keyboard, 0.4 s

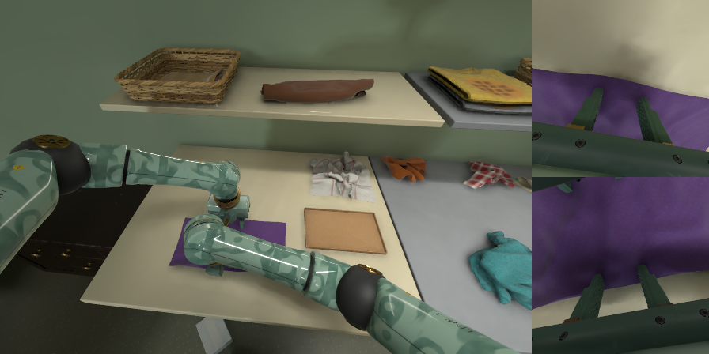R -109 568 226, 2 98 17, 100 0 -10, 48. L -102 569 350, 0 100 1, 99 0 -10, 48. Base. Head 6 46. Camera 1405, 0 72 70, 100 0 0

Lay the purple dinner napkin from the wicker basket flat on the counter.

R> f4 L> f4 s1
